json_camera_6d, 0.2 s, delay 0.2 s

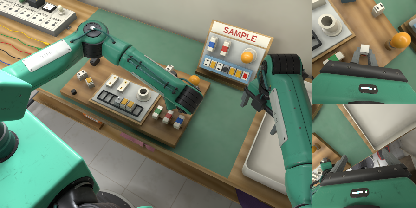R 307 37 850, 4 58 81, 56 66 -50, 110. L 74 -18 1104, -14 -2 99, 96 -26 13, 23. Camera 942, -4 -58 -81
{"right": {"position": [0.307, 0.037, 0.850], "rotation": [0.829, -0.472, 0.300, 0.559, 0.662, -0.500], "gripper": 0.110}, "left": {"position": [0.074, -0.018, 1.104], "rotation": [-0.254, -0.965, -0.061, 0.956, -0.260, 0.132], "gripper": 0.023}}

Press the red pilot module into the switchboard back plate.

{"right": {"position": [0.307, 0.037, 0.850], "rotation": [0.829, -0.472, 0.300, 0.559, 0.662, -0.500], "gripper": 0.110}, "left": {"position": [0.073, -0.021, 1.100], "rotation": [-0.257, -0.966, -0.039, 0.956, -0.260, 0.133], "gripper": 0.000}}
